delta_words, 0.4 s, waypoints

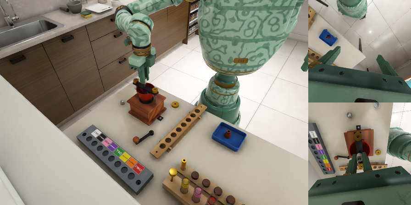R -57 462 617, -1 100 -1, 54 1 84, 17. L 519 346 492, 1 100 0, 99 -1 -13, 110. Base. Camera 654, -3 70 72, 100 4 0

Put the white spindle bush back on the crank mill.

R down 14 cw 1 close 16 L right 0 tipaway 0 B500500500
